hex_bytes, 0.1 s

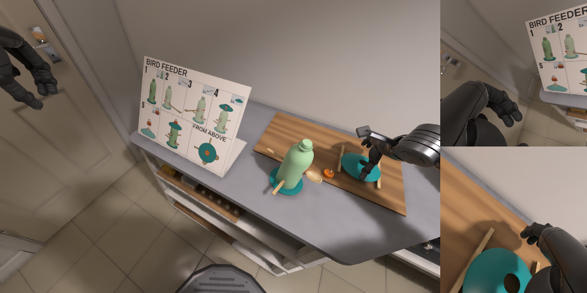R 475 459 337, 2 100 3, 52 -3 85, 96, tips 15 -28 114, 21 123 113, 4 122 115, -13 125 110, -28 116 93. L -318 162 266, 0 100 0, 22 0 -97, 28, tips 15 -25 125, 23 -68 125, 7 -69 126, -10 -40 66, -21 -39 60. Base. Camera 506, 0 75 66, 100 0 0

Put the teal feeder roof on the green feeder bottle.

8017F88518008008000007FF80F8028007C38308007C58388007E78108007E780D800800800800800800B42800800800800800800800800800800800800800800800800800800
